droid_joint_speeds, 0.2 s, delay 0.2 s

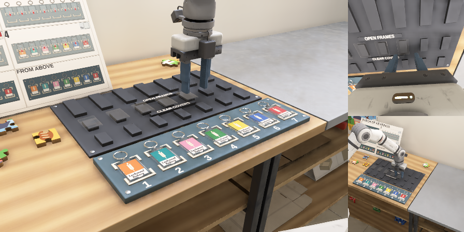R joints 2 46 92 0 42 -23, 648 -24 34, -1 0 -100, 36 -93 0, 44. Torso joints 483. Camera 0 197 317, 85 -23 -47, -24 -97 2

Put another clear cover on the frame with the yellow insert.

[-0.02, 0.04, -0.05, 0.00, 0.01, 0.02, 0.60, 0.000]
